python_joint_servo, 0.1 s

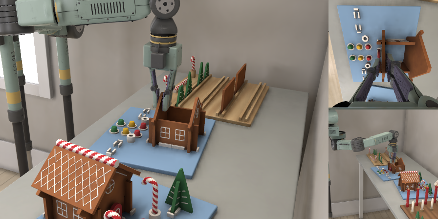R joints 78 101 -81 102 -77 96 -70, 673 -210 113, 1 0 -100, 99 10 1, 15. Torso joints 619. Base. Camera 1005 -1017 474, -34 85 -40, 92 39 3
arm.servo_j([1.357, 1.768, -1.418, 1.787, -1.350, 1.667, -1.218])
arm.gripper.move(0.015)
torso.move(0.619)
base.move(0.000, 0.000, 0.000)

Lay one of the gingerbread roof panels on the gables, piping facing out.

arm.servo_j([1.356, 1.778, -1.406, 1.781, -1.338, 1.677, -1.220])
